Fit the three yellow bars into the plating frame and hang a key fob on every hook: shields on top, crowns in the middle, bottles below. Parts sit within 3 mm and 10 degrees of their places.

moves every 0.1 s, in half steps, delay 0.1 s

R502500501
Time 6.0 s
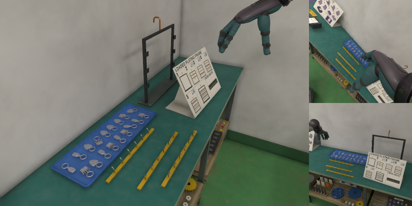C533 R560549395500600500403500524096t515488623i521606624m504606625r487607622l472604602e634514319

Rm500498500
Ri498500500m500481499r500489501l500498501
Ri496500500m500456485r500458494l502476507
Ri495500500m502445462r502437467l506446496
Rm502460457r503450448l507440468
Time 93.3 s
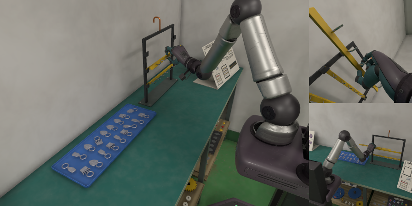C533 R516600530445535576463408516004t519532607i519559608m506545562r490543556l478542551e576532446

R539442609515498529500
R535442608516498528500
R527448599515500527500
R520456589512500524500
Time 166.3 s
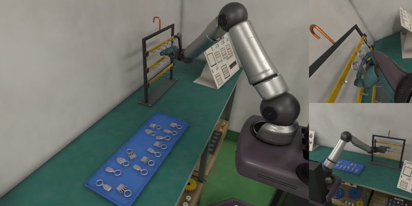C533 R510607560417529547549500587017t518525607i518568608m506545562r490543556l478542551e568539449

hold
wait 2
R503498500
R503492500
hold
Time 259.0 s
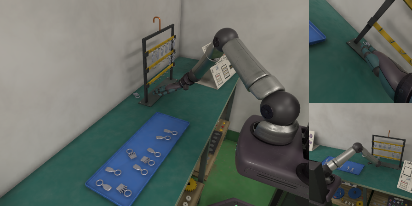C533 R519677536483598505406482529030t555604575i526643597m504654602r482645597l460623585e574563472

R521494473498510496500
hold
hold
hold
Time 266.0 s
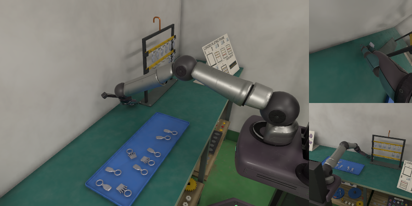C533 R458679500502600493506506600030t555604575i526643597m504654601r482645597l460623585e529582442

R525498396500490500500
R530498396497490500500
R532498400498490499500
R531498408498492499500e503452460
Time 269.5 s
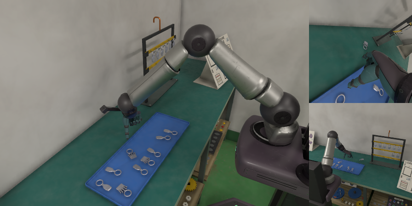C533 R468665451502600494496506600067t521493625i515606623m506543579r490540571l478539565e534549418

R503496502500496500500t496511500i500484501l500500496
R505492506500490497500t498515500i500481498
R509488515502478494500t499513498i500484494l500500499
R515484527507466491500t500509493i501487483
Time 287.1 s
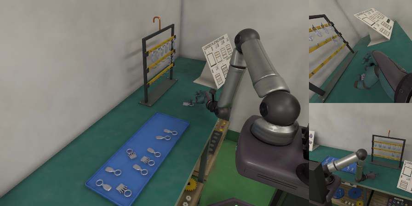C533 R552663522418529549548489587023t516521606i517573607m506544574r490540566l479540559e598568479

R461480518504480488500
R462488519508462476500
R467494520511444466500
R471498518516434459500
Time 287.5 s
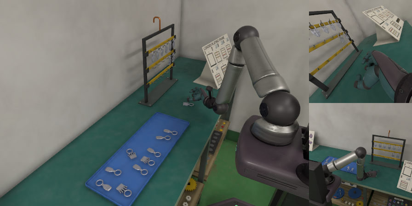C533 R546661524415534540536484592023t516521606i517573607m506544574r490540566l479540559e595565477

R478500516519428456500
R481504511520426455500
R484504511522426456500
R484504511523426457500
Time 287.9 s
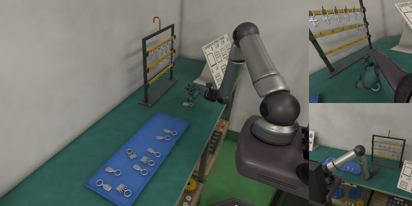C533 R542662526415553509492470595023t516521606i517573607m506544574r490540566l479540559e593561475

R487506510525426461500
R488506509528426464500
R491508505531426466500
R491508505533426470500
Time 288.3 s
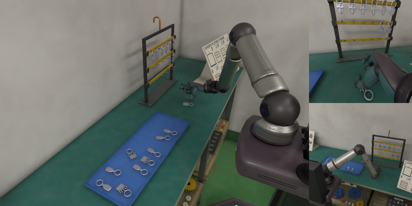C533 R540664527430570486448464577023t516521606i517573607m506544574r490540566l479540559e590561475

R492508504535424474500
R496508502536424477500
R499508502539424479500
R501508498541424483500
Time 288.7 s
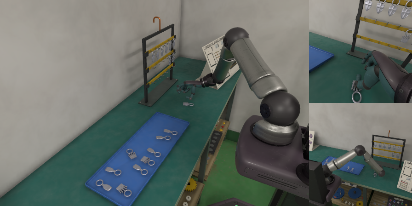C533 R539666528451583476417462540023t516521606i517573607m506544574r490540566l479540559e585566476

R501508498541424489500
R502508497542424492500
R505508496541424493500
R504506495541424496500
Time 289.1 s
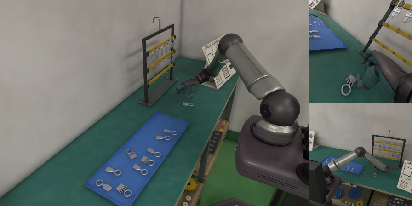C533 R540667528465591478407464498023t516521606i517573607m506544574r490540566l479540559e580573478

R505506494541424499500
R506508495543424500500
R508506493542424502500
R508506493542422502500
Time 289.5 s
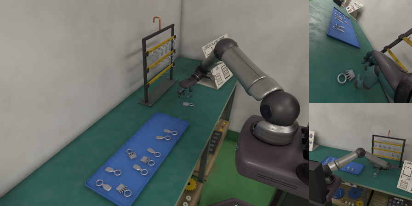C533 R541669528475596489420473446023t516521606i517573607m506544574r490540566l479540559e577578478

R511506493540424503500
R509506492539424505500
R511506493534432506500e480496490
R508506493529440505500
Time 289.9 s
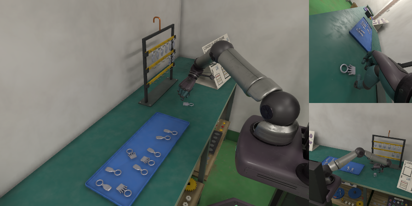C533 R543671527475597501452488413023t516521606i517573607m506544574r490540566l479540559e572580477

R508504493522454504500
R506504495516468502500
R504502495509482502500
hold
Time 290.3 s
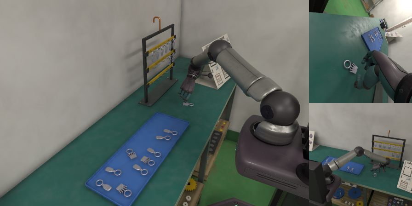C533 R544672527472596506476499403023t516521606i517573607m506544574r490540566l479540559e569578476

hold
hold
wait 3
R502512494500494500500
R503526490500488500500
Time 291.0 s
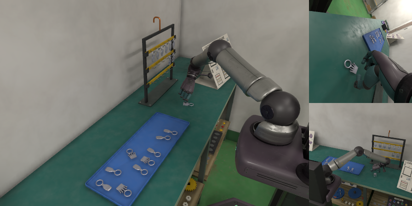C533 R544672527471596506478500403023t516521606i517573607m506544574r490540566l479540559e569578476

R503534490500488500500
R501534493
R501528496
R500520497
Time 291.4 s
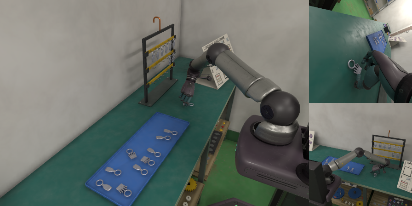C533 R544677526471596504483499401023t516521606i517573607m506544574r490540566l479540559e568582476

R501512498
hold
hold
Rt501505500i501496501
hold
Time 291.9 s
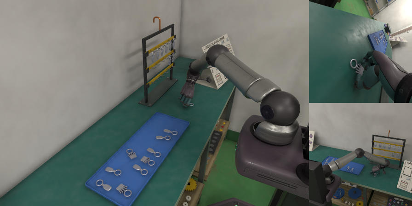C533 R544679526471596504483499401023t516521606i517573607m506544574r490540566l479540559e568584477

R501502498i501495501
Rt500502500i500495500
Ri500495500
Rt500497500i500499500
Rt500502499i501496499m500500499r500500499
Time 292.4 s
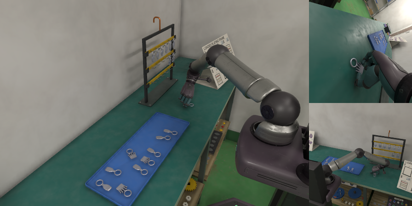C533 R544679525471596504483499401017t517525606i517570608m506544574r490540566l479540559e568584477

Rt500507498i501492497m500500497r500500497l500500497
Rt501510497i502488496
Ri502490496m500500497r500500497
Rt501510497i502489497m500500497r500500497l501501498
Ri502489496m500500497l501501498
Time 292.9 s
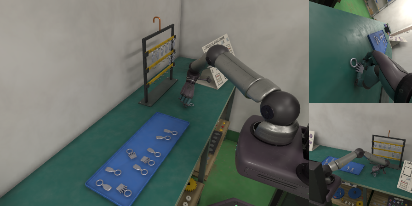C533 R544679526471596504483499401015t517526606i517569607m506544571r490540563l479540556e568584477

Rm500500497r500500497l500501498
Ri502488496m500500497l500500498
Rm500500497r500501497l500500498
hold
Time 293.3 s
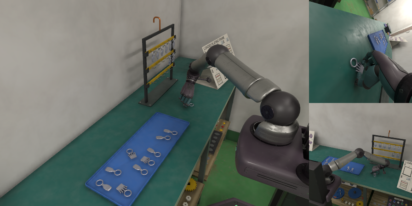C533 R544679526471596504483500401015t517526606i517569607m506544567r490540559l479541554e568584477

Rt501510496m500501497r500501498l500501498
R503494500
R502480501499504502500
R502464504494518505500r499501499
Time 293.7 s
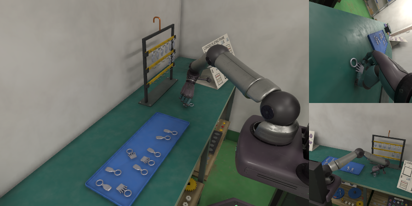C533 R544679526471596504483500401016t517526606i517568607m506545563r490541557l478542551e568584477

R499450507484536511500
R501442511475554513500
R501438516469566517500
R502438520465574519500
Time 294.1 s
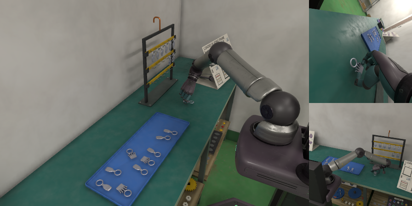C533 R544673527468595503468492406016t517526606i517568607m506545563r490542556l478542551e572581478

R498440522463576522500e564470509
R499442524463576522500e564466506
R499444524462576523500
R499444527460576522500
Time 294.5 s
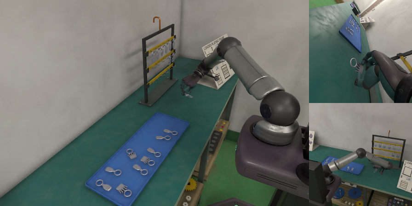C533 R543663531458591500435469431016t517526606i517568607m506545563r490542556l478542551e581576479

R498446529460576522500
R497446530460576522500
R495448532459576524500
R494448534459574524500
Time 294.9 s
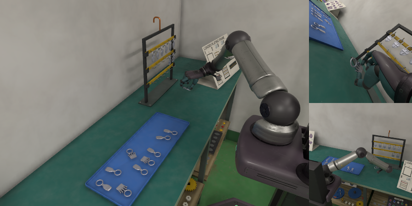C533 R542654536447585500418449473015t517526606i517568608m506545563r490542556l478542551e589569478

R493450535458572525500
R491450538458572525500
R489452540456572527500
R489454540455570528500
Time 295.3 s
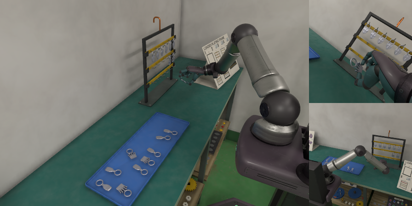C533 R540646542437577505425437520015t517526606i517568608m506545563r490542556l478542551e593562475

R487456540454570530500
R484460541455568531500
R484464541454568533500
R482468539454566533500
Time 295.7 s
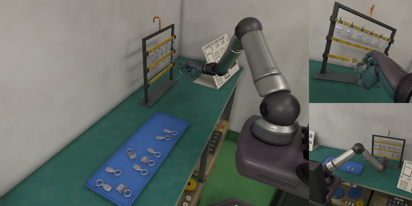C533 R538638550428568513452438562015t517526606i517568608m506545563r490542556l478542551e594555472

R479470540455566536500
R476474537453564537500
R473476538453564537500
R472480536454564540500
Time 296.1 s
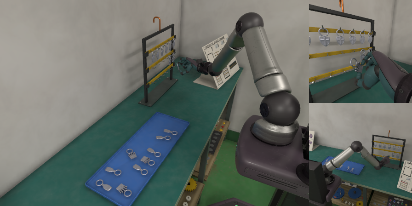C533 R535634556423559523487450586015t517526606i517568608m506545563r490542556l478542551e592550468

R470482535455562538500
R470488530458558538500
R468490525464550533500
R468490521472540526500
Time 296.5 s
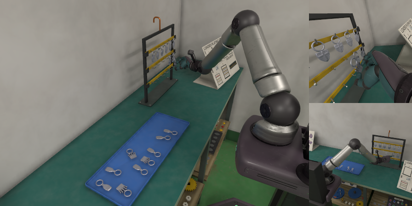C533 R531630563421549536528476593015t517526606i517568608m506545563r490542556l478542551e586548465

R471492518481526518500
R477494513490516510500
hold
hold
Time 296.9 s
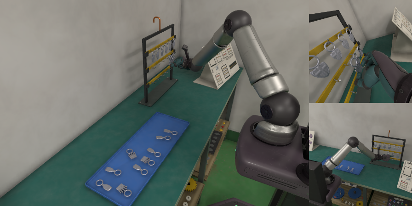C533 R525629568423544546550497587015t517526606i517568608m506545563r490542556l478542551e578548463

hold
hold
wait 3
R488498506500496500500
R475502513502494501500
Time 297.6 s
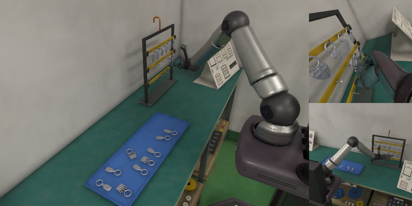C533 R524629568423544547551497586015t517526606i517568608m506545563r490542556l478542551e576548462

R468506515
R469514514
R474516510
R479522507
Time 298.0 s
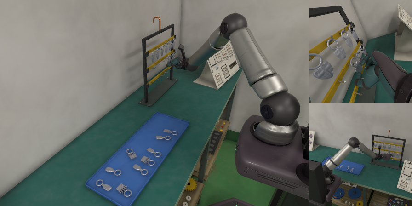C533 R520630571422543545549497587015t517526606i517568608m506545563r490542556l478542551e575551465

R486522505
R494522501
R500514500
hold
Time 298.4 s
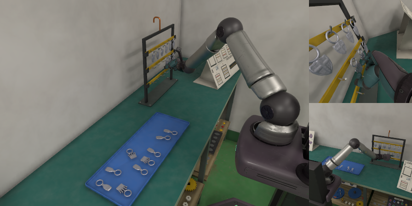C533 R517634572422543545549497587015t517526606i517568608m506545563r490542556l478542551e573555466

hold
hold
hold
hold
hold
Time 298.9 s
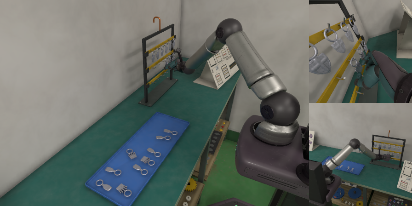C533 R517635572422543545549497587015t517526606i517568608m506545563r490542556l478542551e573555467

Rt501505498i501494497
Rt499500500i500499500
Rt500498500i500502500
Rt499496501i500504500
Rt500497500m500500502r500499501l500499501
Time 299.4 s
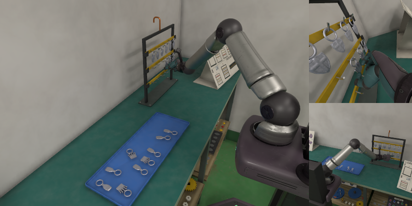C533 R517635572422543545549497587016t517526606i517567608m506545563r490542556l478542551e573555467

Rm500499506r500497503l500500503
Rm500500506r500499506l500499503
Rm500500506r500500505l501497504
Rm500500505r500499503l501498504
